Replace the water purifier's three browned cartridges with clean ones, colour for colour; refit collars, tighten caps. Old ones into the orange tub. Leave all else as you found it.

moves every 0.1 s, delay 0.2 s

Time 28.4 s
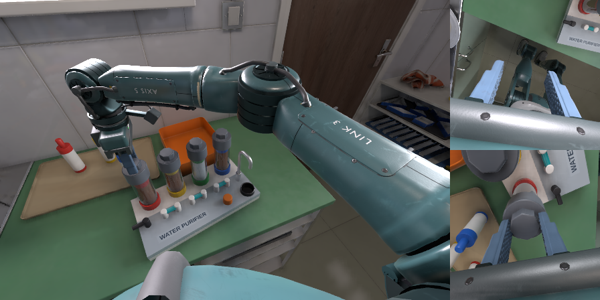C543 R444595333500600500543500410037e517540317 L418548279500600500586500551056e373513222

R500500500501446500500
R500500500501446500500
R500499500500446500500
R500499500500446500500
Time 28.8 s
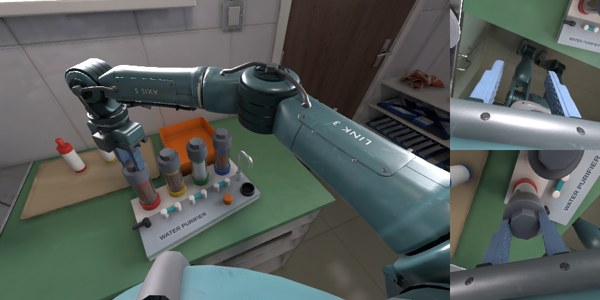C543 R444595333500600500595500469037e517540317 L418548279500600500586500551056e373513222

R500500500500445501500
R500500500500445501500
R500500500500446500500
R500499500501450500500
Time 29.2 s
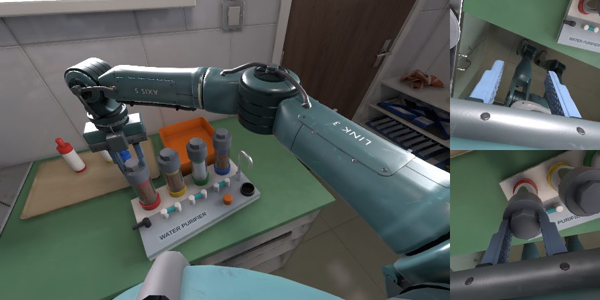C543 R444595333500600500588500547037e517541318 L418548280500600500586500551056e373513222

R500498500500468500500
R500496500500488500500
hold
hold
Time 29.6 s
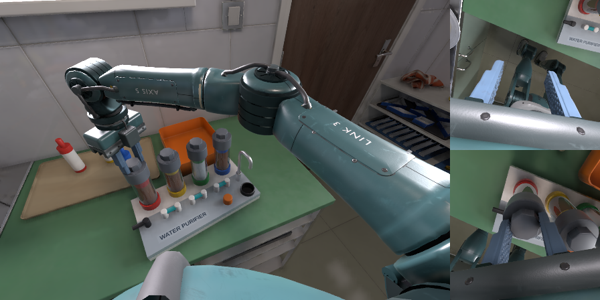C543 R444595333500600500539500592037e517541318 L418548280500600500586500551056e373513222

hold
R500485500
R503470500 L501502502
R517462500500501500500 L505509510
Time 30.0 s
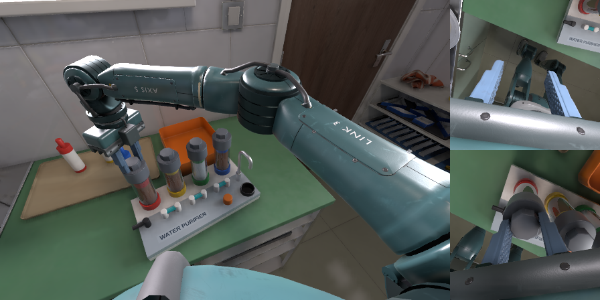C543 R444594333500600500538500593037e517540318 L418548279500600500586500551056e373513222

R532464502500502500500 L510518521
R545473503500502500500 L516527532
R553484503499502500500 L519532538
R556492503499502500500 L520534540
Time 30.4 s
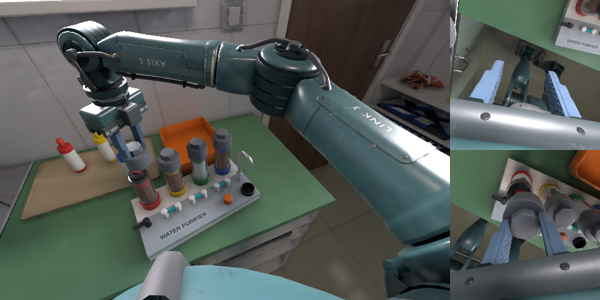C543 R451580333499600500539500592037e525533320 L420552284500600500586500551056e374512226

R558496503499502499500 L520535540
R558498503 L519535540501499500500
R557499503500501499500 L519535540
R557499503500502499500 L519535540e522502544
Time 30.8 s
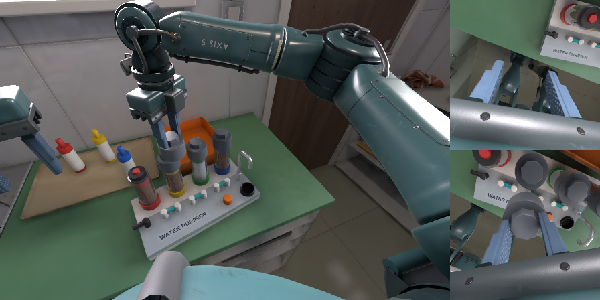C543 R474575334499600500542500591037e548531326 L428566300500600499586500551056e379507243

R557499502499502500500 L520534540
R558499502499502500500 L520534540
R556499503e550503485 L519534539
R548499503500501499500e542500484 L516530534500499500500
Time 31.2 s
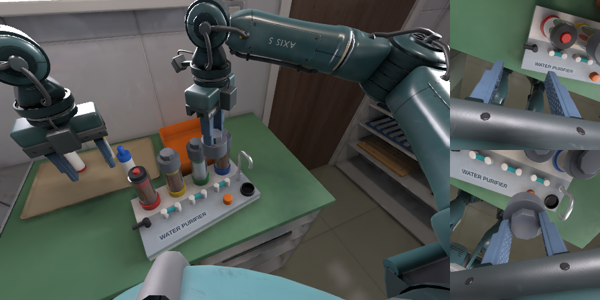C543 R498574335499600500544500590037e572533325 L437582317500600500586500552056e389508262

R537499502500501499500 L512523527
R521499500 L507512515
L502504505
hold
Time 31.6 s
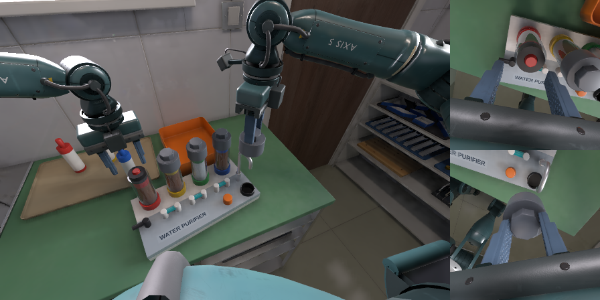C543 R519574336500600500546500589037e590534318 L444594332500600499585501553056e398515277

hold
L500507500
L500515500
L499519499
